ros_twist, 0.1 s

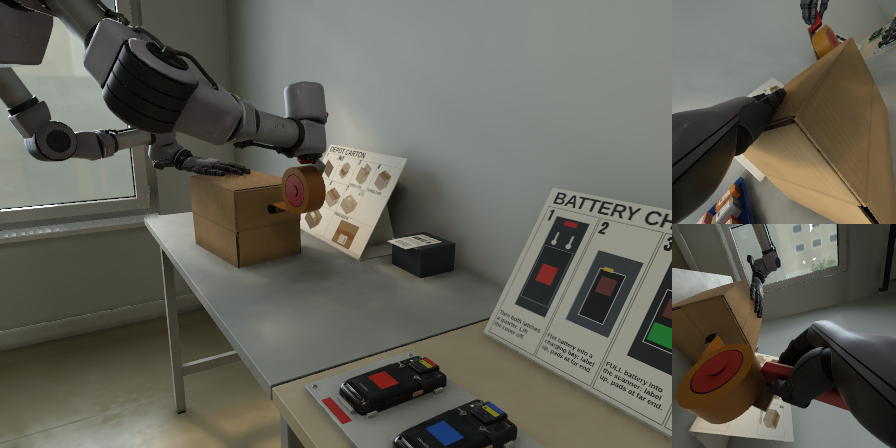R 484 -378 308, 71 12 -69, 21 90 37, 16, tips 17 28 124, 22 60 125, 5 59 124, -11 53 119, -27 40 100. L 570 33 145, 20 -42 -89, -39 80 -46, 30, tips 56 -104 74, 30 -143 97, 5 -153 102, -20 -145 97, -44 -123 85. Base. Camera -341 -1074 434, 77 58 -26, 60 -80 1

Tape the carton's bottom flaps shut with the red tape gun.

right_twist: {linear: {x: 0.026, y: 0.131, z: -0.010}, angular: {x: 0.05, y: 0.04, z: -0.08}}
right_gripper: {position: 0.001}
right_thumb: {thumb_x: 0.000, thumb_y: 0.000, thumb_z: 0.000}
right_index: {index_x: 0.000, index_y: 0.000, index_z: 0.000}
right_middle: {middle_x: 0.000, middle_y: 0.000, middle_z: 0.000}
right_ring: {ring_x: 0.000, ring_y: 0.000, ring_z: 0.000}
right_little: {little_x: 0.000, little_y: 0.000, little_z: 0.000}
left_twist: {linear: {x: 0.000, y: 0.000, z: 0.000}, angular: {x: 0.00, y: 0.00, z: 0.00}}
left_gripper: {position: 0.027}
left_thumb: {thumb_x: 0.000, thumb_y: 0.000, thumb_z: 0.000}
left_index: {index_x: 0.000, index_y: 0.000, index_z: 0.000}
left_middle: {middle_x: 0.000, middle_y: 0.000, middle_z: 0.000}
left_ring: {ring_x: 0.000, ring_y: 0.000, ring_z: 0.000}
left_little: {little_x: 0.000, little_y: 0.000, little_z: 0.000}
cmd_vel: {linear: {x: 0.000, y: 0.000}, angular: {z: 0.00}}
